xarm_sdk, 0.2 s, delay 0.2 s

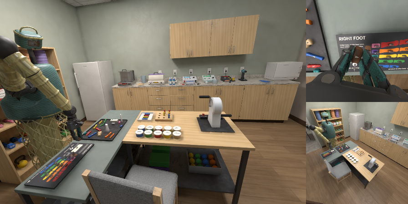R 546 -280 141, 0 0 -100, -34 -94 0, 25. Base. Camera 1313 -1060 712, -16 93 -33, 99 15 -6
arm.set_servo_cartesian([545.9, -279.6, 140.8, 179.9, -0.2, -19.7])
arm.set_gripper_position(193)
base.move(0.0, 0.0, 0.0)

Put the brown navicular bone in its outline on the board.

arm.set_servo_cartesian([525.3, -320.9, 127.9, 179.7, -0.1, -4.1])
arm.set_gripper_position(98)
base.move(0.1, 0.0, 0.0)
